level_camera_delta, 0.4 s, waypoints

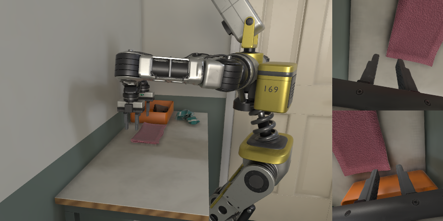R -114 356 1238, 1 100 0, -99 1 15, 34. L -147 356 1023, 0 100 0, 99 0 -16, 34. Base. Camera 1227, 0 26 96, 100 -2 0

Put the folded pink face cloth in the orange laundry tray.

R538453487500500500500 L540452502500500500500 B500500500
